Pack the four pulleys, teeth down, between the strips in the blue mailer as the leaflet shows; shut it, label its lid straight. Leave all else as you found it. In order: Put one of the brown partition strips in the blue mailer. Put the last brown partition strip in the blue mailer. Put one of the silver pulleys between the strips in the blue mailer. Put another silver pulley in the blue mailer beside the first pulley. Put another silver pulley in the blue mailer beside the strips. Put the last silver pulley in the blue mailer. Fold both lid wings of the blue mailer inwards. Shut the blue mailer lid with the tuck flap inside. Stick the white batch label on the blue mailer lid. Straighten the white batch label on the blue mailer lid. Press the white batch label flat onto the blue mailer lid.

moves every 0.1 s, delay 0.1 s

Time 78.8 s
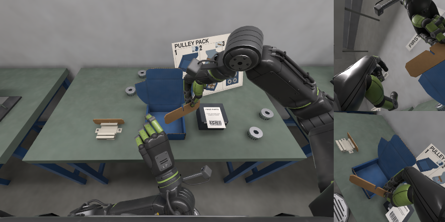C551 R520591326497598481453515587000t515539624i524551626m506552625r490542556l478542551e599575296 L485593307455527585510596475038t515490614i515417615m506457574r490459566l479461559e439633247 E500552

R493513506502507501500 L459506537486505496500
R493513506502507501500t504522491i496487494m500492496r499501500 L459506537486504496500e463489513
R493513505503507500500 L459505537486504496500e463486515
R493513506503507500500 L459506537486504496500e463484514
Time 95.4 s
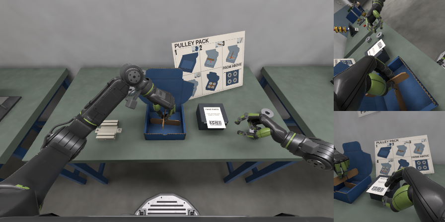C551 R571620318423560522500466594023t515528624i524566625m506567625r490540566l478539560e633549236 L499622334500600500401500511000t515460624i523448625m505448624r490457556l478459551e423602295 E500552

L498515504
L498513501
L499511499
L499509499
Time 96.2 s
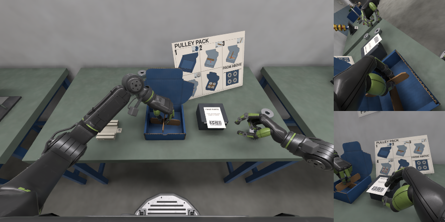C551 R571620318423560522500466594023t515528624i524566625m506567625r490540566l478539560e633549236 L498632335502600500400501510000t515460624i523448625m505448624r490457556l478459551e423606292 E500552

L499510499
L499514500
L499516501i497512495m500507497
L499511500
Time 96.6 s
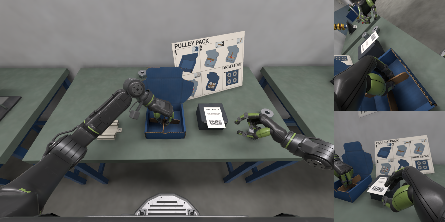C551 R571620318423560522500466594023t515528624i524566625m506567625r490540566l478539560e633550237 L498637336501600500401501510000t515461624i523448625m505448624r490457556l478459551e423607291 E500552

L499505499
L499501498
hold
hold
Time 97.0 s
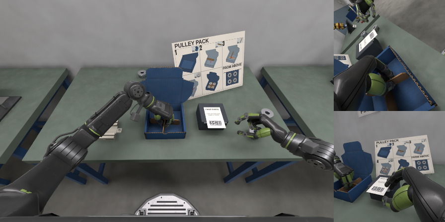C551 R571620318423560522500466594023t515528624i524566625m506567625r490540566l478539560e633549236 L498639335502600500401502510000t515461624i523449625m506447625r490457556l478459551e423608289 E500552

L499500499500497500500
L500500499500494500500m499509495
L501500499500492500500
L501499499500492500500
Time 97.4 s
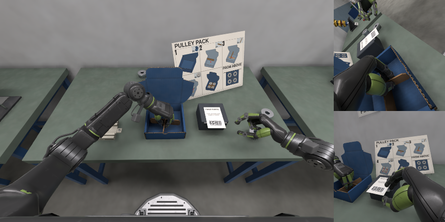C551 R571620318423560522500466594023t515528624i524566625m506567625r490540566l478539560e633549236 L499639335502600500400502504000t515461624i523449625m505447625r490457556l478459551e423609289 E500552

L501499499500492499500
L501500500500493499500
L501500499500496500500
L500501499
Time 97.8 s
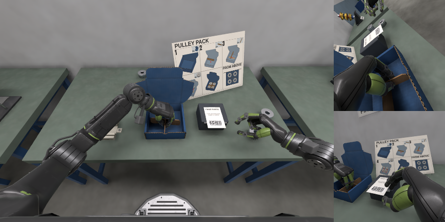C551 R571620318423560522500466594023t515528624i524566625m506567625r490540566l478539560e633549236 L499639335502600500400502494000t514461624i523449625m505447625r490457556l478459551e422610287 E500552

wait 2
L499499499
L499497499
L500497499501498500500
L500498499501497500500
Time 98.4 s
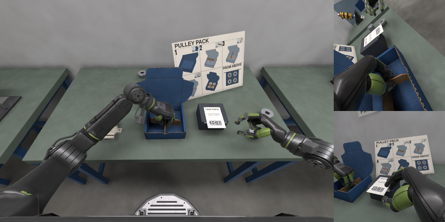C551 R571620318423560522500466594023t515528624i524566625m506567625r490540566l478539560e633550236 L500639335502600500400502493000t514461624i523449625m505447625r490457556l478459551e422610287 E500552

L500499499500497500500
L500499499500498500500
hold
hold
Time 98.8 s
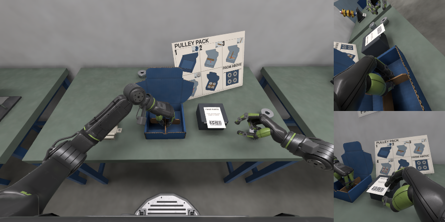C551 R571620318423560522500466594023t515528624i524566625m506567625r490540566l478539560e633549236 L500639335501600500401501489000t514461624i523449625m505447625r490457556l478459551e422610287 E500552

hold
L500499499500496500500
L500499500500493499500
L500499500
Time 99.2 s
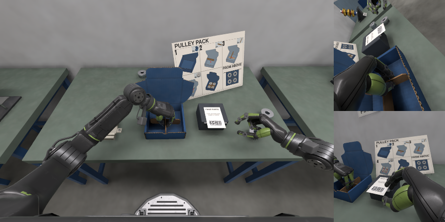C551 R571620318423560522500466594023t515528624i524566625m506567625r490540566l478539560e633549236 L500639335501600500401501487000t514461624i523449625m505447625r490457556l478459551e422611286 E500552

L499500499
L499500499501501500500
L499500499500503501500
L498500499500505500500
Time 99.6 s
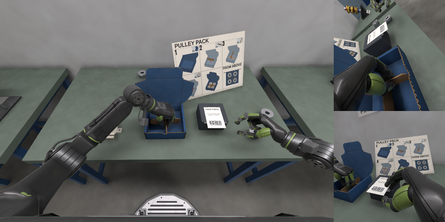C551 R571620318423560522500466594023t515528624i524566625m506567625r490540566l478539560e633549236 L500639336502600501401502483000t514461624i523449625m505447625r490457556l478459551e422611286 E500552

L498500499500505500500
hold
hold
Lt502485494i498508496m501507496
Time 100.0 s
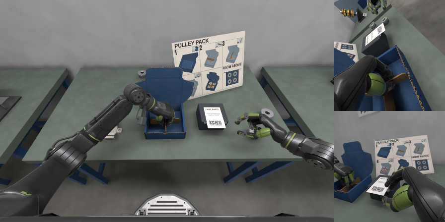C551 R571620318423560522500466594023t515528624i524566625m506567625r490540566l478539560e633549236 L500639336502600500401502489000t515461624i523449625m505447625r490457556l478459551e422610287 E500552

Lt501495498i499503499m500502499
Lt500501500i500499500m500499500
Lt500503500i500497500m499497500
Lt500505500i500495500m499495500
